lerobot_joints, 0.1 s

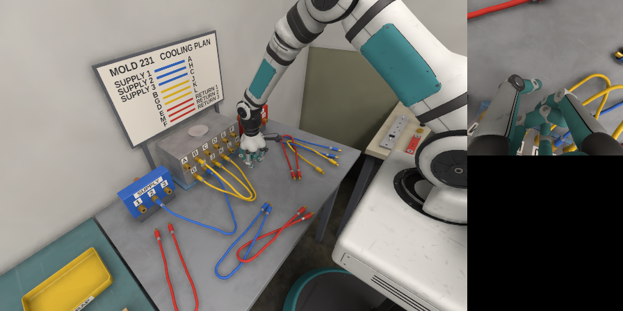R joints 6 44 103 -5 34 -71, 580 -64 78, -2 -5 -100, 35 94 -5, 28, tips 0 -22 147, -13 5 120, 13 18 147, -13 18 147, 20 6 93. Torso joints 774. Base. Camera 140 459 678, 57 -53 -63, -73 -68 -9
{"j1.pos": 5.7, "j2.pos": 43.9, "j3.pos": 103.2, "j4.pos": -5.3, "j5.pos": 33.8, "j6.pos": -70.9, "grip.pos": 18, "thumb_x.pos": 0.0, "thumb_y.pos": -22.4, "thumb_z.pos": 146.6, "index_x.pos": -12.9, "index_y.pos": 4.5, "index_z.pos": 120.4, "middle_x.pos": 12.7, "middle_y.pos": 17.9, "middle_z.pos": 147.0, "ring_x.pos": -12.6, "ring_y.pos": 18.1, "ring_z.pos": 147.0, "little_x.pos": 20.2, "little_y.pos": 6.3, "little_z.pos": 92.9, "t1.pos": 773.8, "forward.pos": 0.0, "left.pos": 0.0, "turn_left.pos": 0.0}

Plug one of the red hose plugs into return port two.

{"j1.pos": 12.4, "j2.pos": 42.1, "j3.pos": 107.7, "j4.pos": 0.7, "j5.pos": 34.6, "j6.pos": -68.9, "grip.pos": 18, "thumb_x.pos": 0.0, "thumb_y.pos": -22.4, "thumb_z.pos": 146.7, "index_x.pos": -16.1, "index_y.pos": 5.4, "index_z.pos": 116.4, "middle_x.pos": 12.8, "middle_y.pos": 17.3, "middle_z.pos": 146.9, "ring_x.pos": -12.3, "ring_y.pos": 17.6, "ring_z.pos": 147.4, "little_x.pos": 20.2, "little_y.pos": 6.1, "little_z.pos": 93.7, "t1.pos": 773.8, "forward.pos": 0.1, "left.pos": 0.0, "turn_left.pos": 0.0}
